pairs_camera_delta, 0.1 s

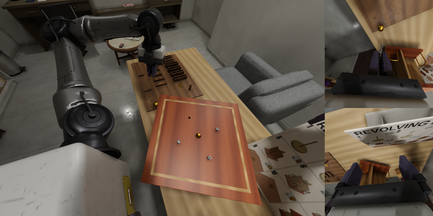R 440 73 280, 0 53 85, 32 80 -50, 94. L -43 -155 491, -3 69 72, 97 19 -14, 8. Base. Head 71 58. Camera 576, 0 -53 -85

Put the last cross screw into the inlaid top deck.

R: position x=+0 y=+0 z=+0 | L: position x=+24 y=+25 z=-53 rotation rx=-7.5 ry=-1.8 rz=+0.5 grip=-8 | base forward=+0 left=+0 turn_left=+0.0
